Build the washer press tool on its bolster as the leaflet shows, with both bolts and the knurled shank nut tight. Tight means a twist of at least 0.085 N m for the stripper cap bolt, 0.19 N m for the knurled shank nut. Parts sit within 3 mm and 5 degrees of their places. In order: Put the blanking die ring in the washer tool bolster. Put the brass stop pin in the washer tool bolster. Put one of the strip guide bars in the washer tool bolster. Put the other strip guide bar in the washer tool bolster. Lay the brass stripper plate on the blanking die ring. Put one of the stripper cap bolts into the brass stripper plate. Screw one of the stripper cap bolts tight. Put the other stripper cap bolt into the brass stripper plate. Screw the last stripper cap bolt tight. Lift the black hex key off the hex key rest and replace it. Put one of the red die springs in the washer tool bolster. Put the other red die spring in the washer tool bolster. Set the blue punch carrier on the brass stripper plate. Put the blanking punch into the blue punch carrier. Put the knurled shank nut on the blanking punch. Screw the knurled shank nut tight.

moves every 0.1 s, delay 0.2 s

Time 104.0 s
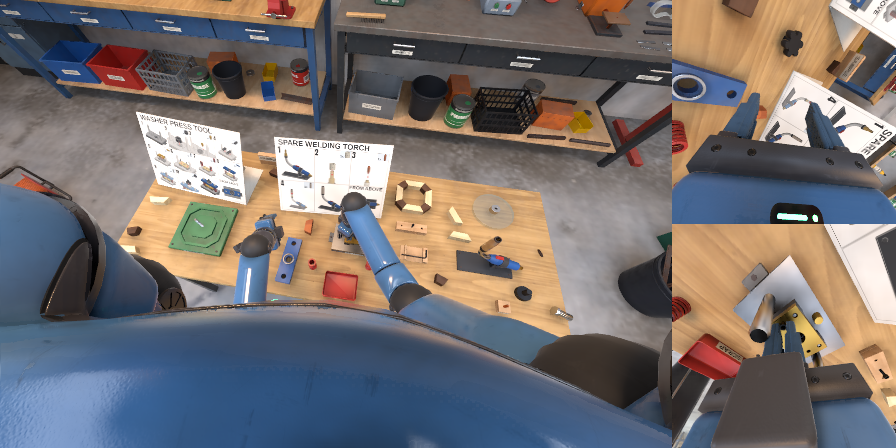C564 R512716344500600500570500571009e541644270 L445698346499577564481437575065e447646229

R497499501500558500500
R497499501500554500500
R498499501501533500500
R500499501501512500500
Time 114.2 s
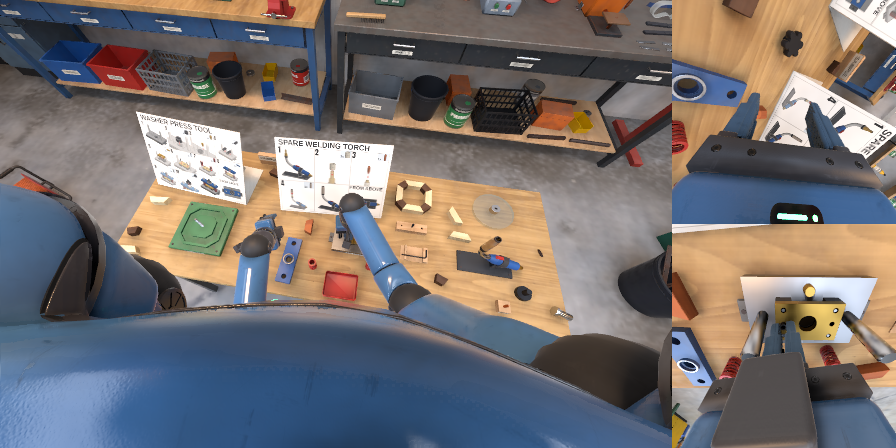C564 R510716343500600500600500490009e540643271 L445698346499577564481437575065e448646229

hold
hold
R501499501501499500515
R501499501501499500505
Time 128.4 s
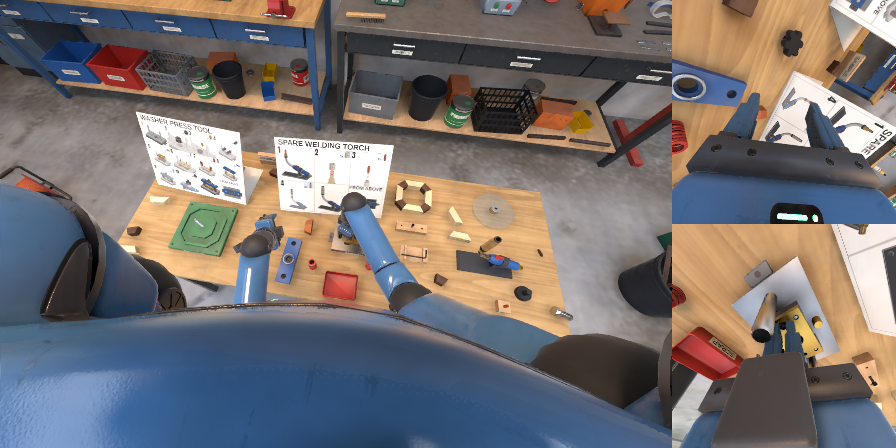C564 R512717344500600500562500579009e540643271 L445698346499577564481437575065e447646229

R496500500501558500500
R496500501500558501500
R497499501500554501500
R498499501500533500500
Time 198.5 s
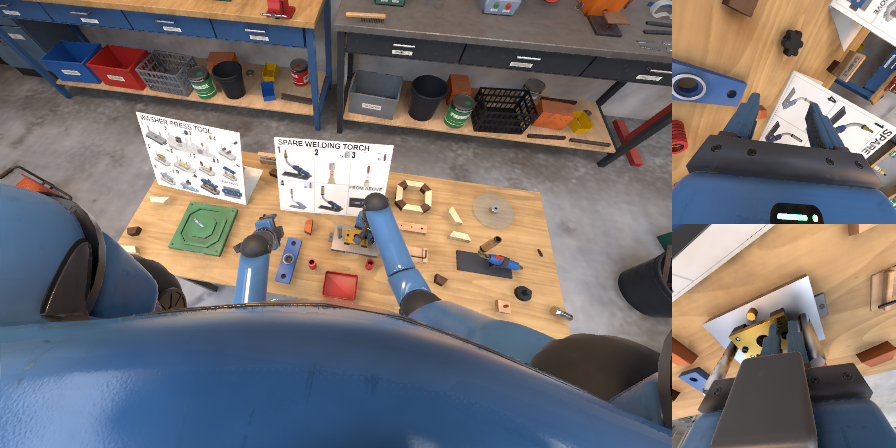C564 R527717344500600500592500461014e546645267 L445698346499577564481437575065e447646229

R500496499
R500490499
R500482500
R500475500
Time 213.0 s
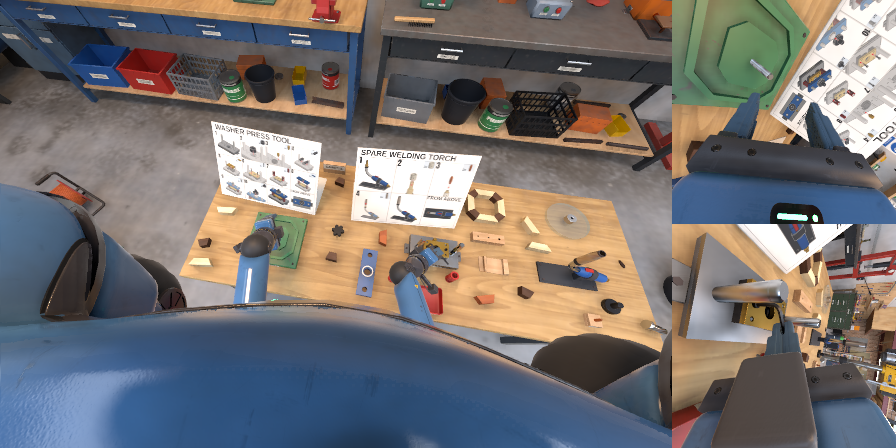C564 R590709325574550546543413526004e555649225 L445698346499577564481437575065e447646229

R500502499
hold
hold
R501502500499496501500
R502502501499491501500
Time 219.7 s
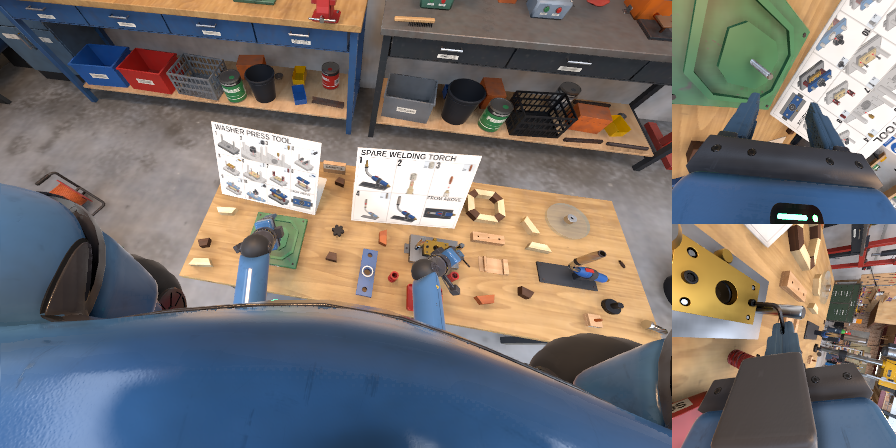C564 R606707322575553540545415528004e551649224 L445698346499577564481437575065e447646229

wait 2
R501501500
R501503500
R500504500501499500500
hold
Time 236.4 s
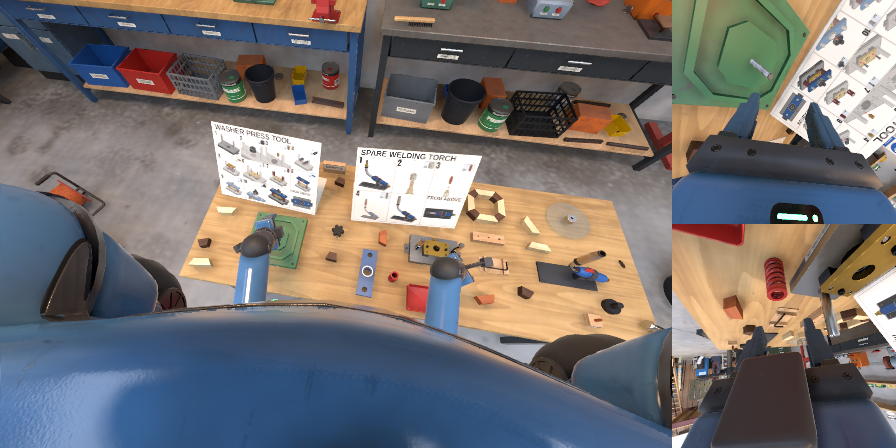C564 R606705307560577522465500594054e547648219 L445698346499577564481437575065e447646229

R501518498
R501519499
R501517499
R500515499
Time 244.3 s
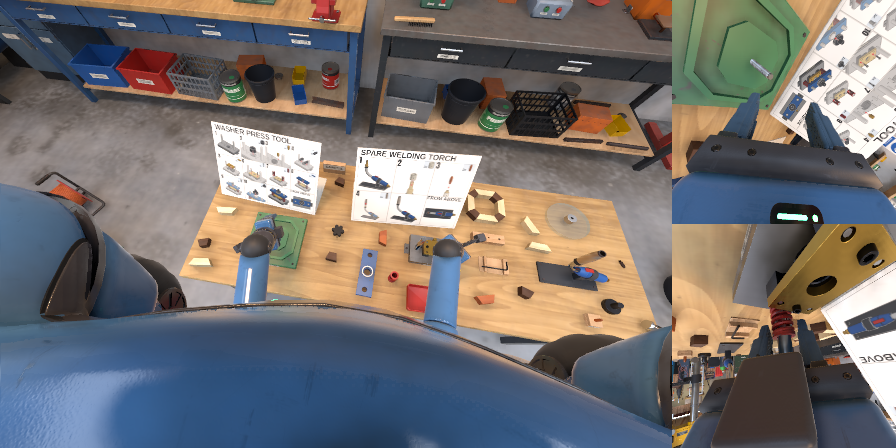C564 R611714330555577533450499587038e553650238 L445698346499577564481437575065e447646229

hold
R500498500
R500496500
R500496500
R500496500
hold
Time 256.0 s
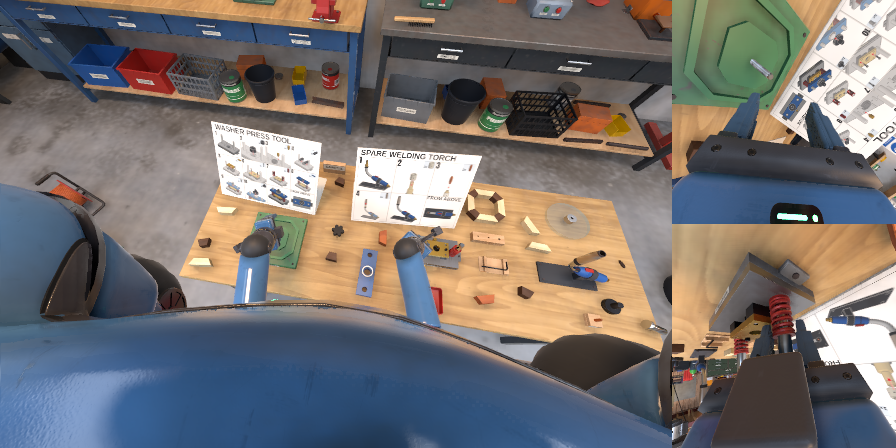C564 R578714336549577542435500576037e553650235 L445698346499577564481437575065e447646229

hold
R499495499500500500540
R497490498499499500540
R490488495499496501540
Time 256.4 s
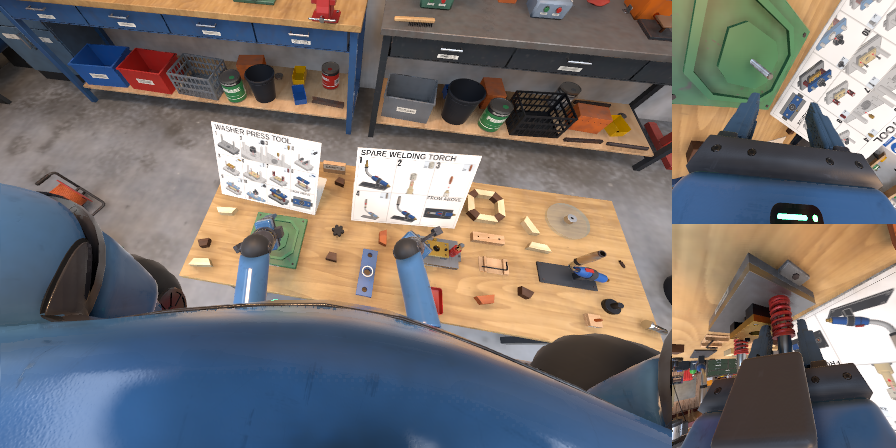C564 R578714336549577541436500576037e553650234 L445698346499577564481437575065e447646229

R482488491499493501540
R471489486498489501530
R461492482497485501500
R457495480498483502500
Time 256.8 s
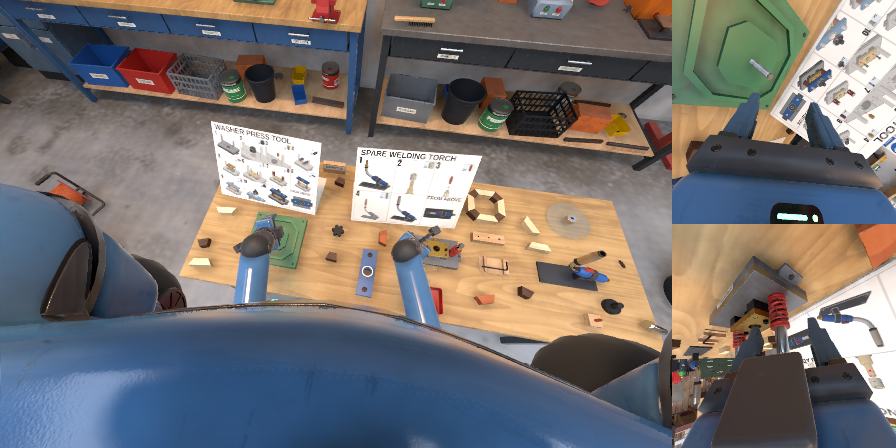C564 R570708332543578545428501569077e554649228 L445698346499577564481437575065e447646229

R456497479498483502500
R454498478498482501500
R452498478499481501500
R453500478500481501500
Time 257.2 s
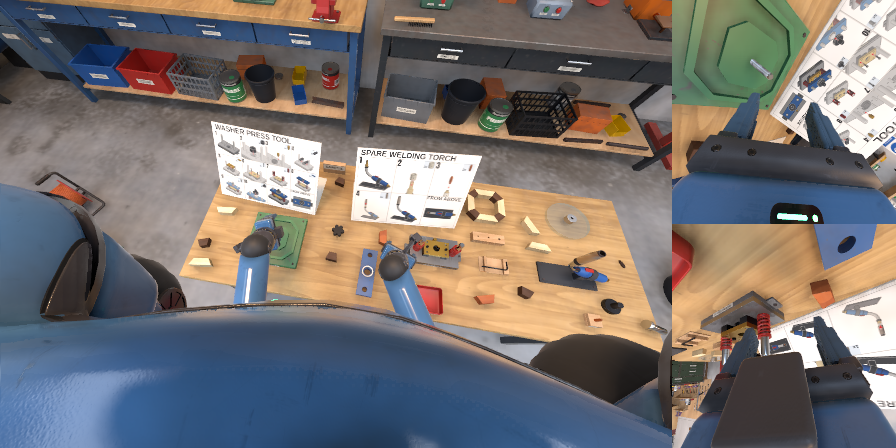C564 R550706323529581552412501548080e561648219 L445698346499577564481437575065e447646229

R456503480500483501500
R466507484500487501500
R476510489500491501500
R487511494499494501500
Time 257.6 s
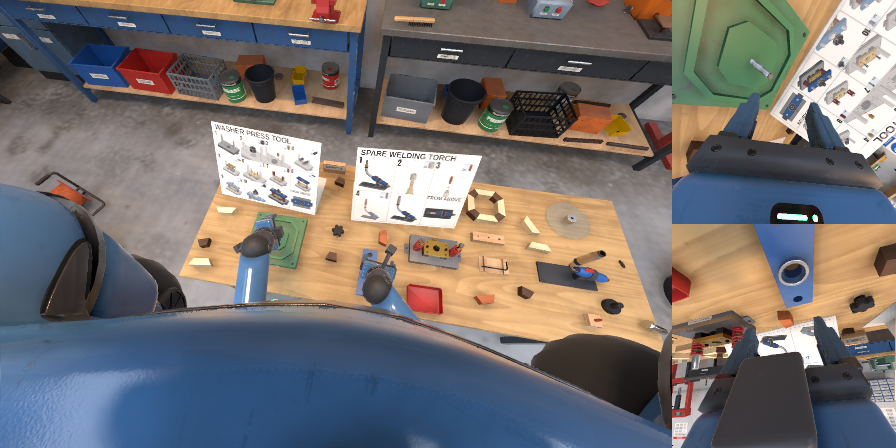C564 R533707315516581557404501527080e567646217 L445698346499577564481437575065e447646229

R495510498
R498506500
hold
hold
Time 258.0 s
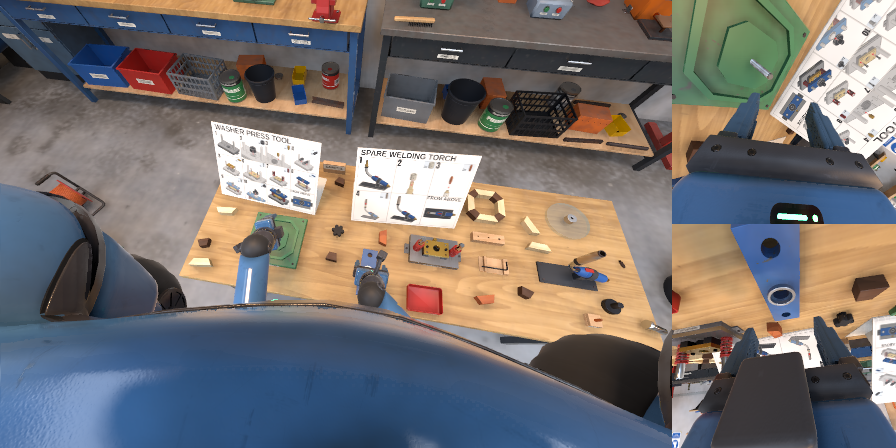C564 R528712313512581557402500520080e570646218 L445698346499577564481437575065e447646229

hold
R500504500500500500492
R500508500
R499514501501501500500
R499519501
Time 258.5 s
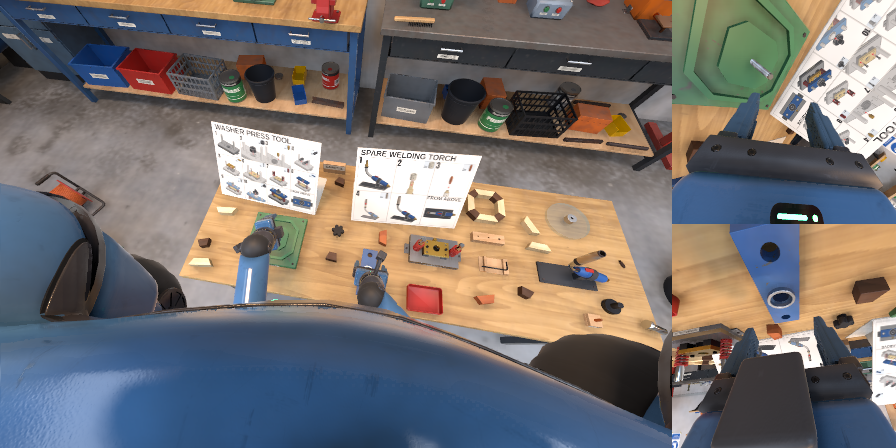C564 R528713313512581557402500520080e569646218 L445698346499577564481437575065e447646229

R499519501
R499518500
R500516500
R500513500
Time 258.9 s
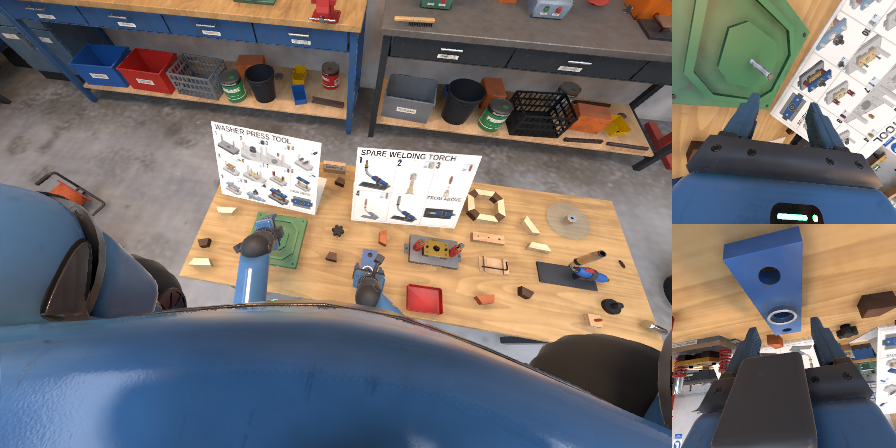C564 R527722313512581558402500521072e568647221 L445698346499577564481437575065e447646229

R500509500
R500506499
R500503500
hold
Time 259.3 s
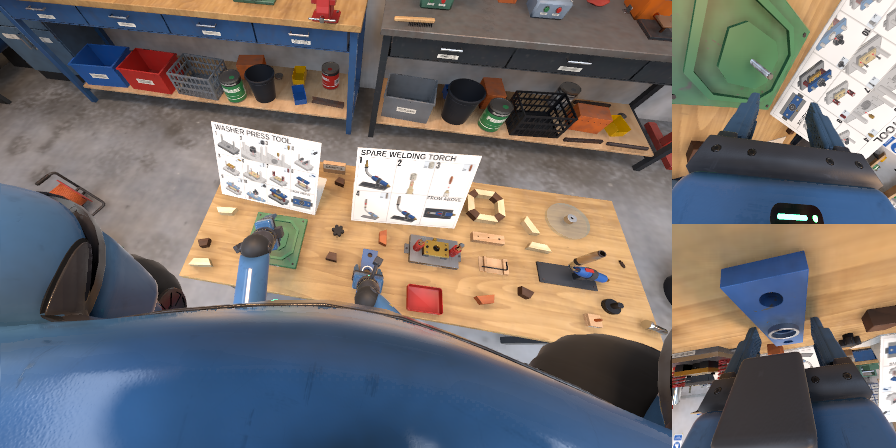C564 R528726313512581558402500521072e566648222 L445698346499577564481437575065e447646229

hold
hold
R500500500500501500460
R500500500500501500460
R500500500500500500460
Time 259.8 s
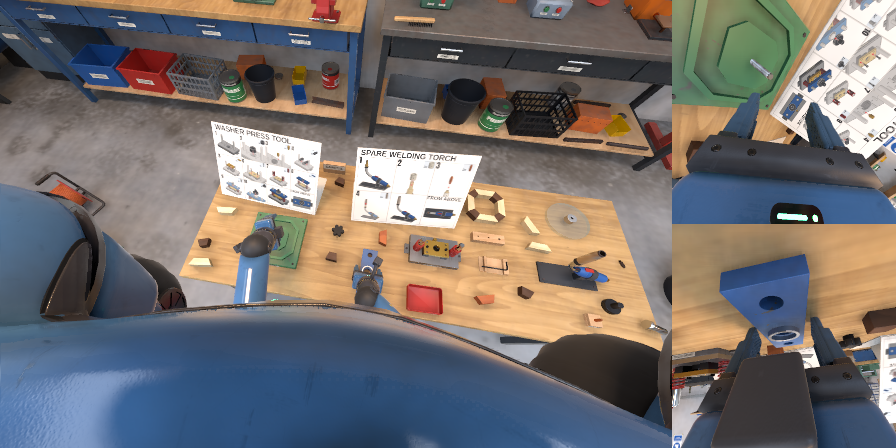C564 R528727314513581558402500521072e566648223 L445698346499577564481437575065e447646229

hold
R500499500500500500460
R500499500500500500490
R500499500500500500490
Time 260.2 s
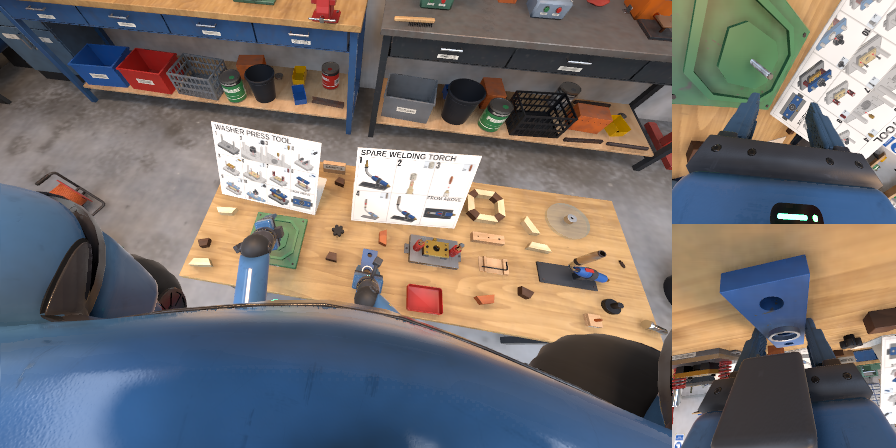C564 R528727314513581558402500521056e566648223 L445698346499577564481437575065e447646229

R500499500500500500490
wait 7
R499498500
hold
hold
hold
R500493499
R500485499
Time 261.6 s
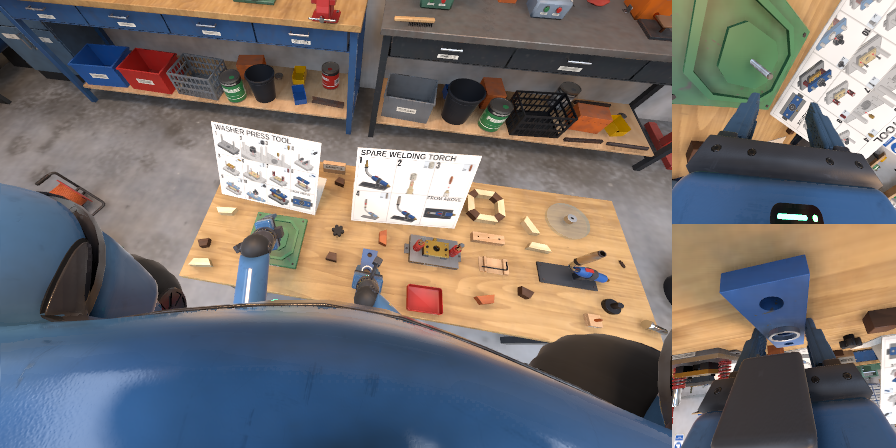C564 R527727314513581558402500521056e566648223 L445698346499577564481437575065e447646229

R500476500
R500468500500501502500
R499464501500506506500
R497464502500512510500
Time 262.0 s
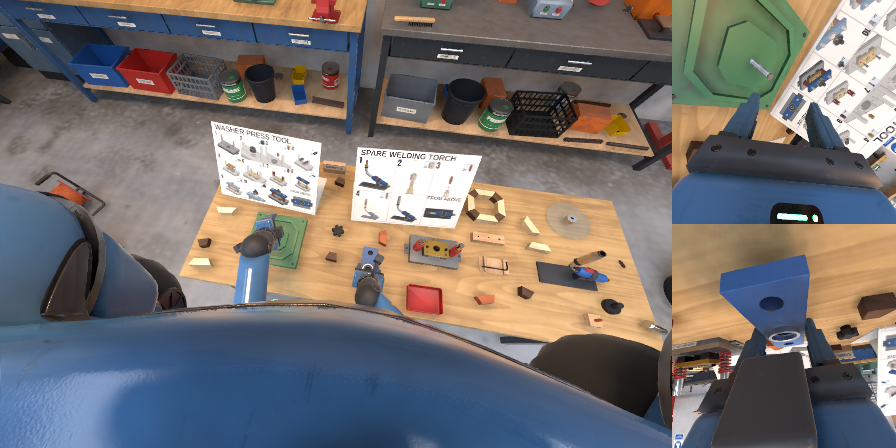C564 R527719314512581558402500521056e567647221 L445698346499577564481437575065e447646229

R495470504500519517500
R493477506500526523500
R492481508499530526500
R491484508498531527500
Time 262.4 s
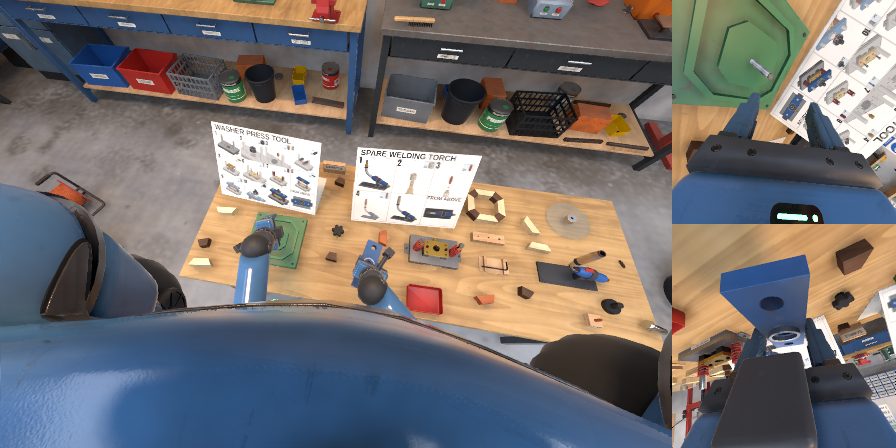C564 R525704315507584554416475548056e567647219 L445698346499577564481437575065e447646229

R491485507498530526500
R492485508497530525500
R492485508495531524500
R491485508494532525500
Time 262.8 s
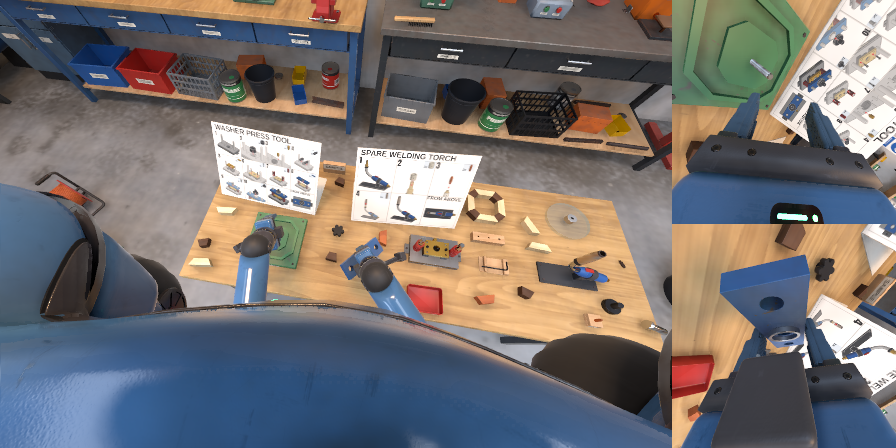C564 R522698318498586551456454577056e565647220 L445698346499577564481437575065e447646229

R490485509493533525500
R490486509492534525500
R489486509491534524500
R489486509490533523500
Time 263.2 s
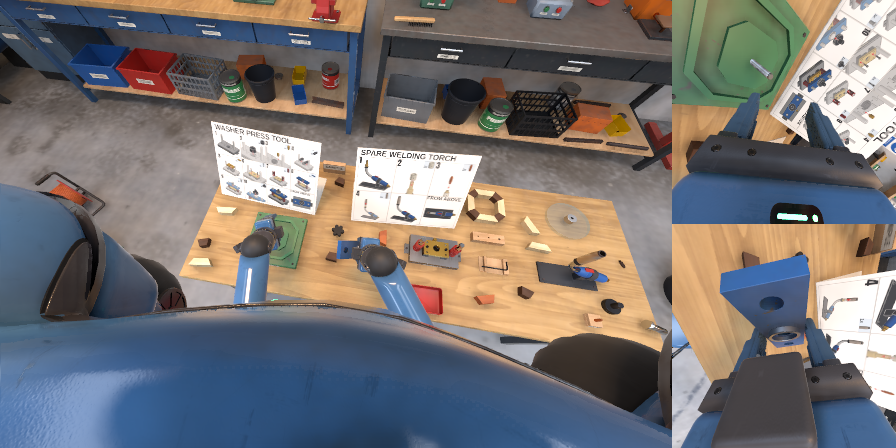C564 R517691323487589544525460588056e560649225 L445698346499577564481437575065e447646229

R490487509490532522500
R490488510489531521500
R489489510488532520500
R488489511486533520500
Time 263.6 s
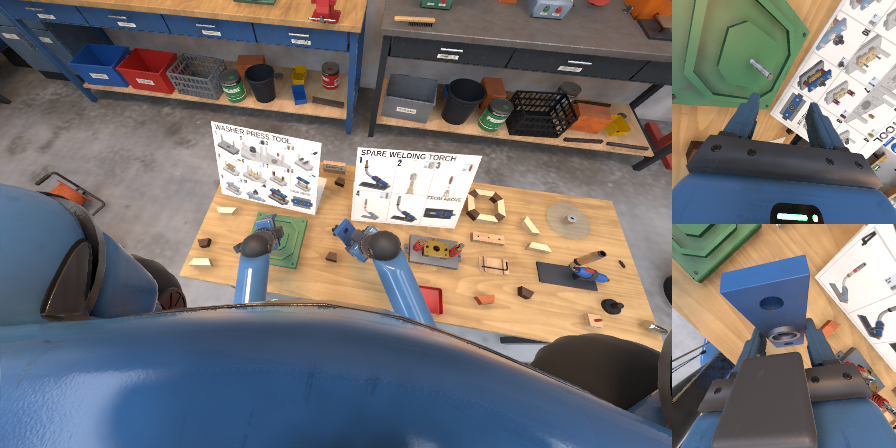C564 R513686327477589538574491566056e556650232 L445698346499577564481437575065e447646229

R488490512485534520500
R488491512484534520500
R487492512483534519500
R487494512482534518500
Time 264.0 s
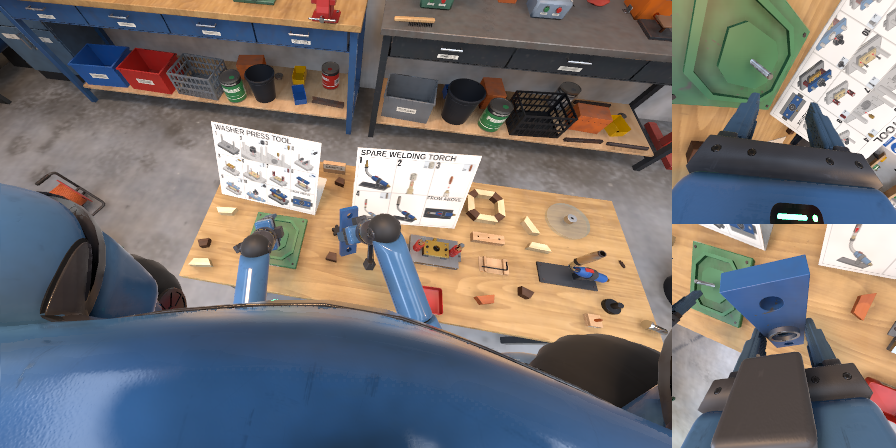C564 R507682332468589532594528518056e552650241 L445698346499577564481437575065e447646229

R488495512482532517500
R488497511482531515500
R487499512481531515500
R487500512479532515500
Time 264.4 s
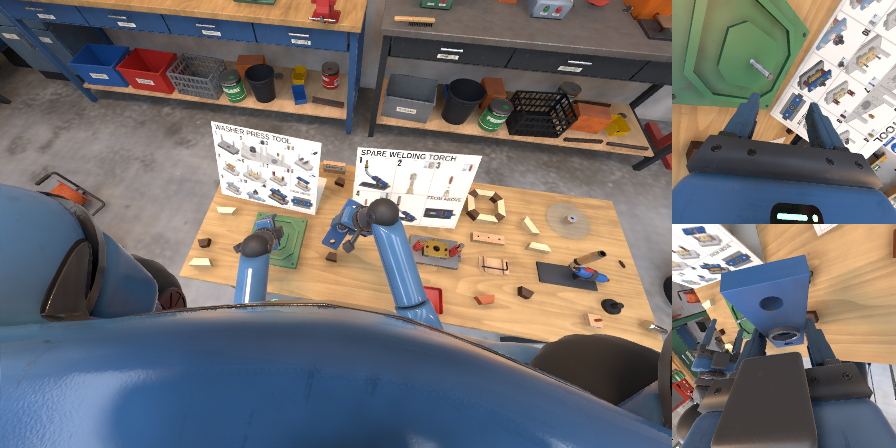C564 R502681337460588526582547468056e550650247 L445698346499577564481437575065e447646229

R488501512477533515500
R488503512476533514500
R488505512476533513500
R488506511476531511500
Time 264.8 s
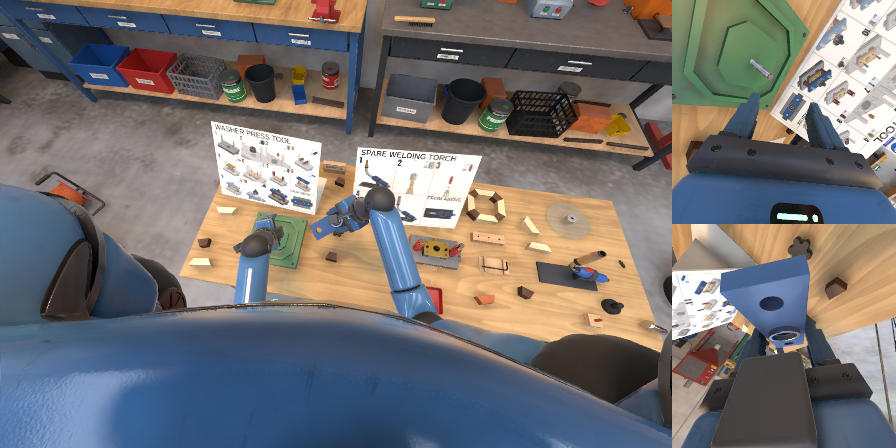C564 R496682343451585518543542420056e548648256 L445698346499577564481437575065e447646229

R490505509478527510500
R493504508482522508500
R495503505487516505500
R497502502491510503500
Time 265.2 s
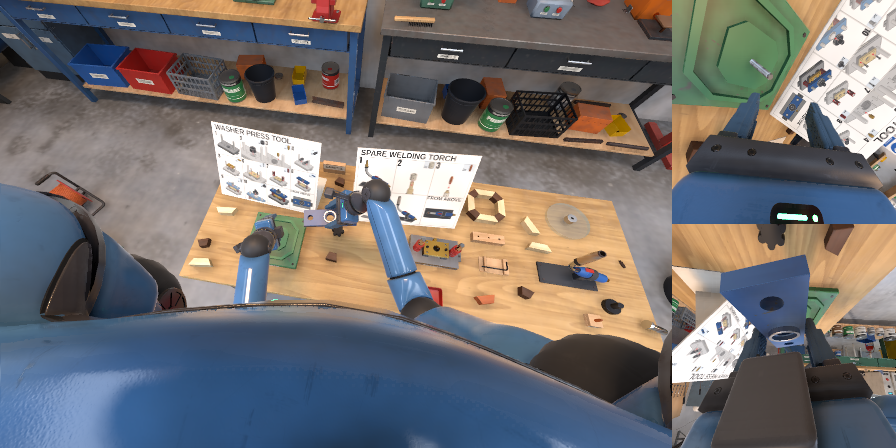C564 R491685348443582512493509401056e546646264 L445698346499577564481437575065e447646229

R499500501496505502500
hold
hold
R500499499500500500500
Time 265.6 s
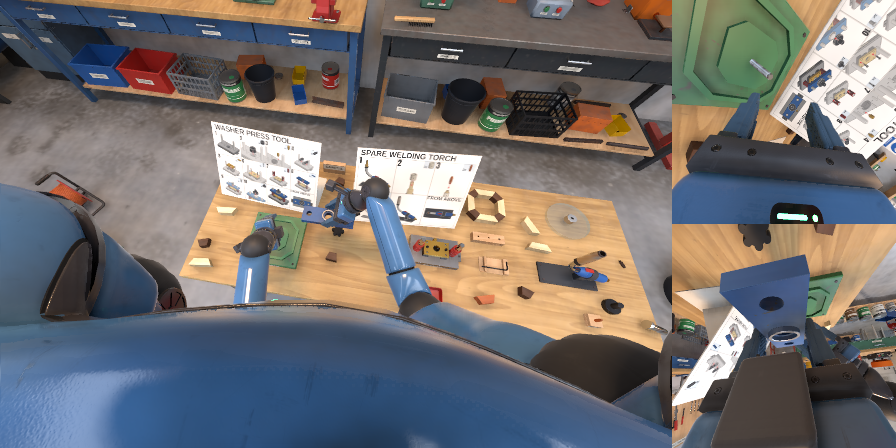C564 R490686349442581511483501402056e546646266 L445698346499577564481437575065e447646229

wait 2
R500498500 B500496500
B500489500
B500481500
B500474500
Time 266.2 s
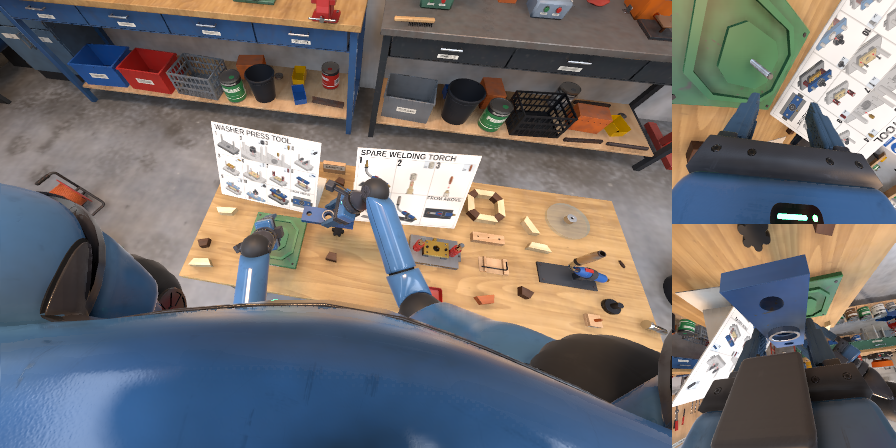C564 R491686349442581511483500402056e546646266 L445698346499577564481437575065e448646229

R504498499500500501500 B500467500
B500460499
B500455499
B500451500
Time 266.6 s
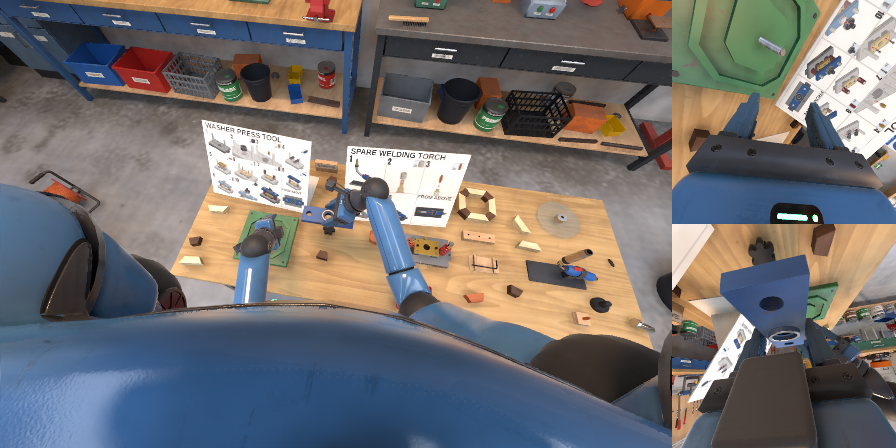C564 R490686349442581510483500402056e549646265 L445698346499577564481437575065e450646228

B500447500
B500443500
B500442500
B499441500
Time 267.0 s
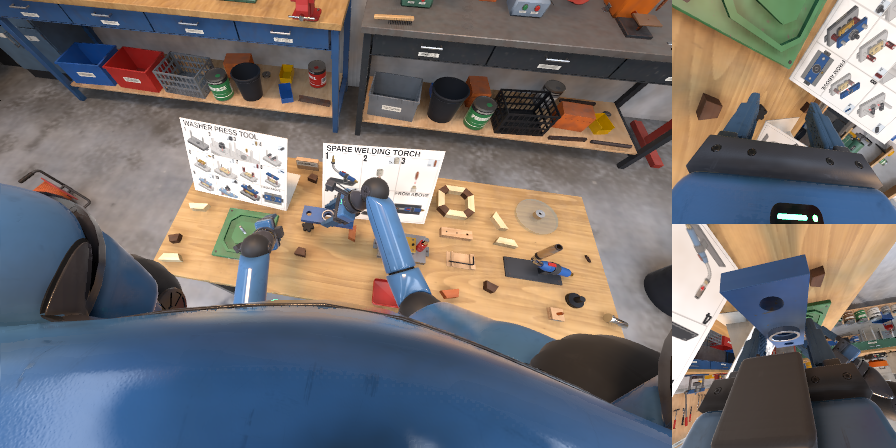C564 R490686349442581510483500402056e546646266 L446698346499577564481437575065e448646229

B499440499
B500441499
B500444500
R500499500 B500448500
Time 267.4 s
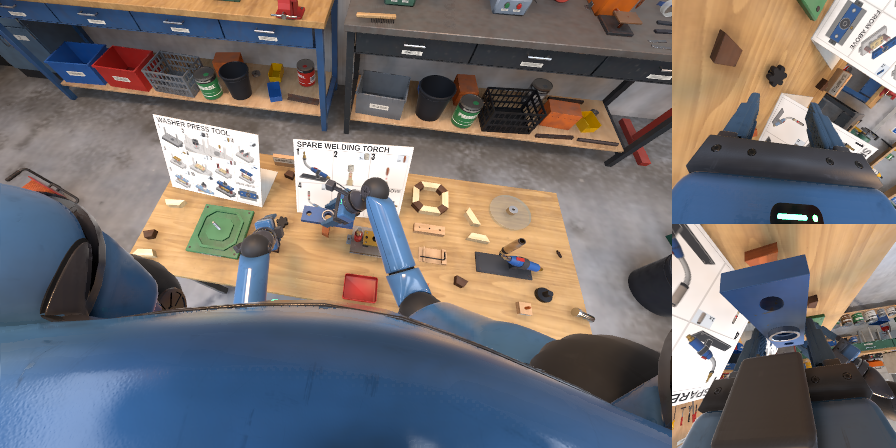C564 R490686349442581510483500402056e545646266 L445698346499577564481437575065e447646229

B500452500
B500457500
B500462500
B500469499
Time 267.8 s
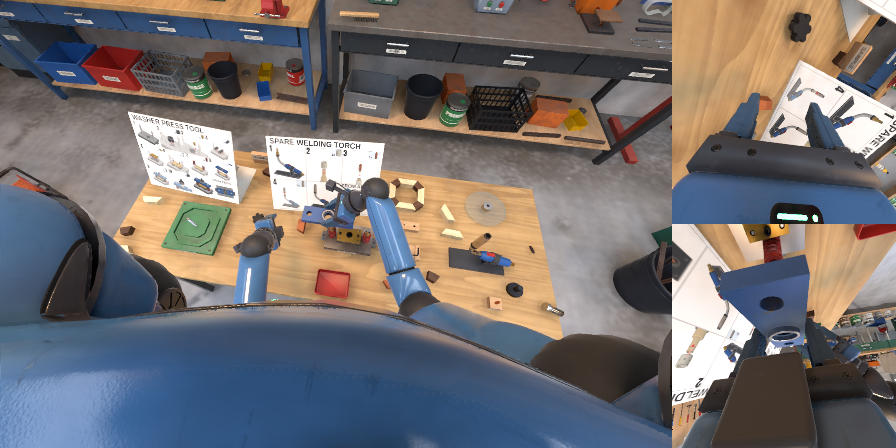C564 R490686349442580510483500402056e547646265 L445698346499577564481437575065e449646228

B500476499
B500483500
B500491500
hold
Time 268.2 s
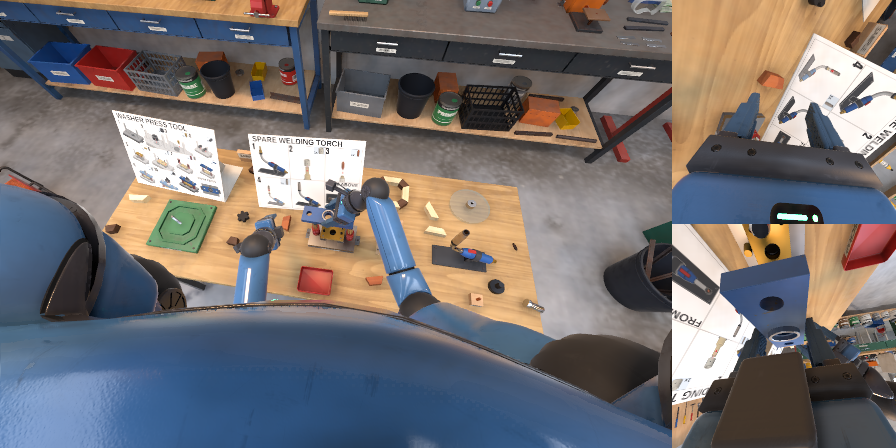C564 R490686349442580511483500402056e545646266 L445698346498577564481437575065e447646229

hold
R498504500
R500509500
R502515499
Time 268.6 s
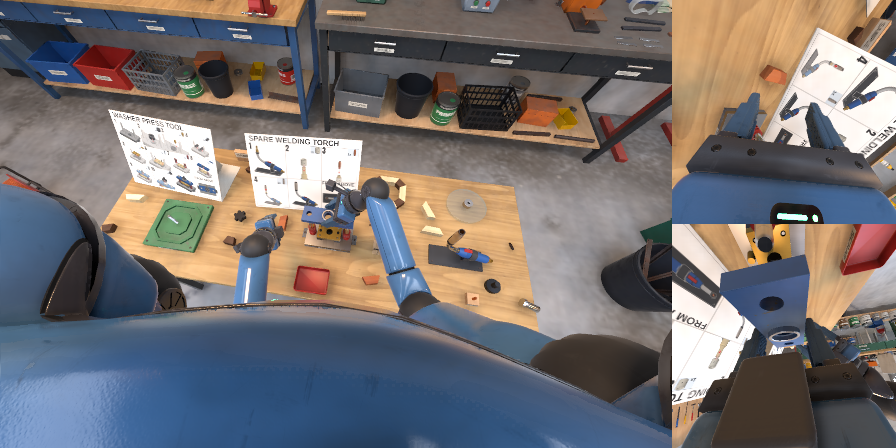C564 R490686349442581510483500402056e546646266 L445698346499577564481437575065e447646229

R502519499500500500500
R500516500
R499511500
R499505500
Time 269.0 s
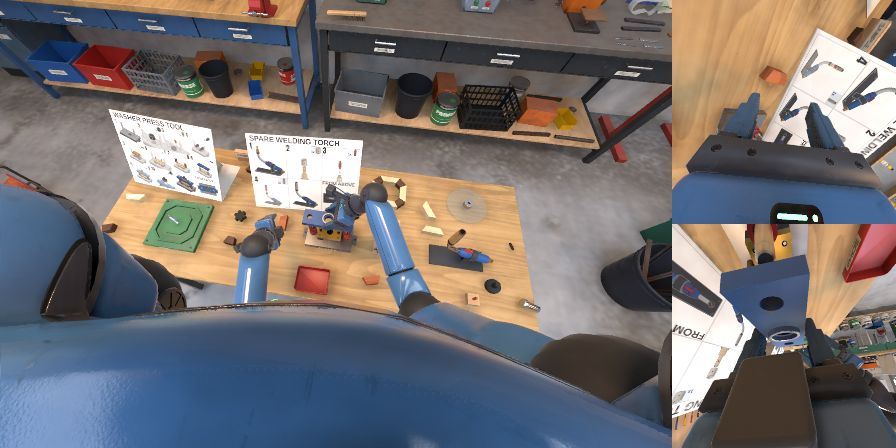C564 R490693349442581510483500401056e545646266 L445698346499577564481437575065e447646229

hold
hold
hold
hold
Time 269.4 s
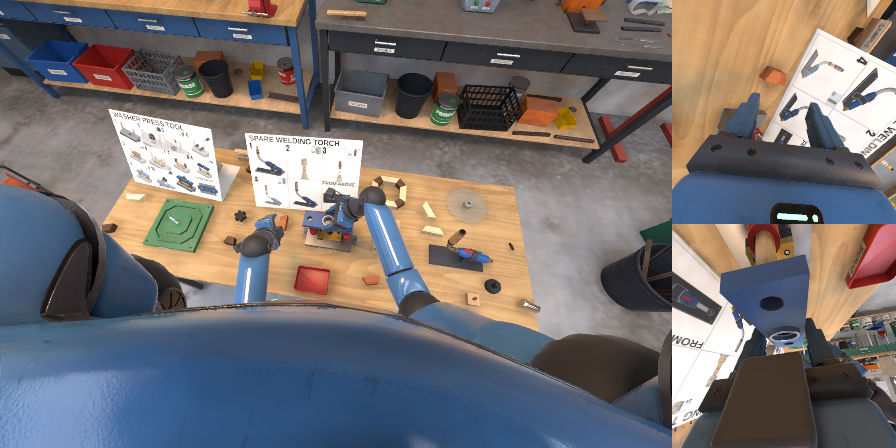C564 R490697349442581510483500402056e546646266 L445698346499577564481437575065e448646229

hold
R501499499
hold
hold
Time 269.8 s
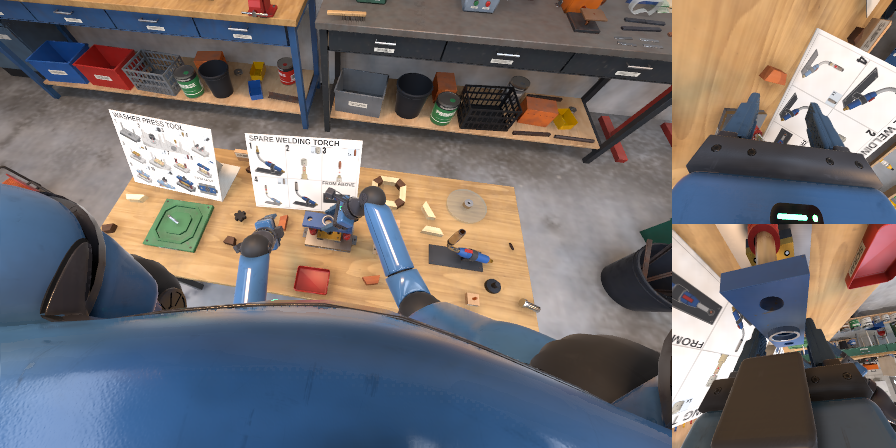C564 R490697349442581510483500402056e545646266 L445698346499577564481437575065e447646229

hold
R501499500
R502500500
R502501500
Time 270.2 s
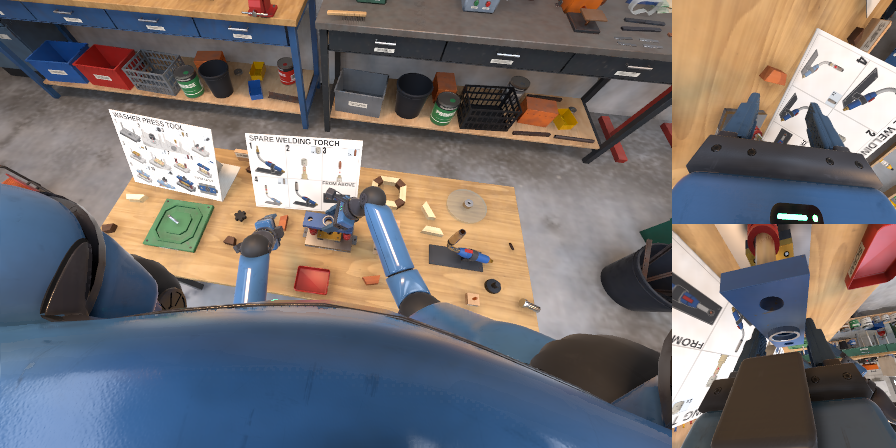C564 R490697349442581510483500401056e546646266 L445698346499577564481437575065e447646229

R501502500
R500502500
R500502500
R500503499
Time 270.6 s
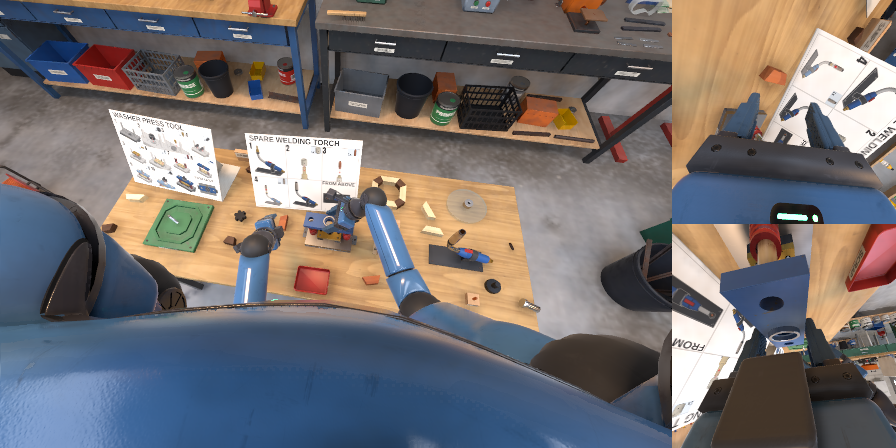C564 R491698349442581510483500402056e546646266 L445698346499577564481437575065e447646229

R500504499
R500505499
R501505500
R500504500
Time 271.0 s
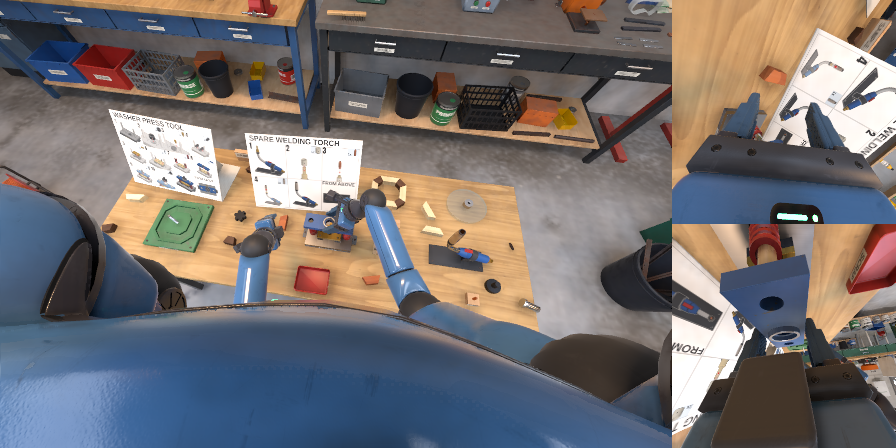C564 R491700349442581510483500401056e546646266 L445698346499577564481437575065e447646229

R500504500
R500504500
R500503500
R500503500
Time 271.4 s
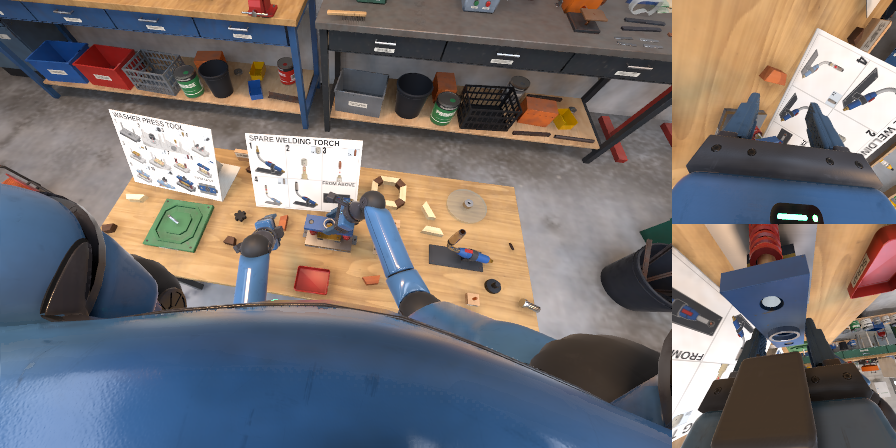C564 R491703349442581510483500401056e546646266 L445698346499577564481437575065e447646229

R500504500
R500504500
R500504500
R500504500
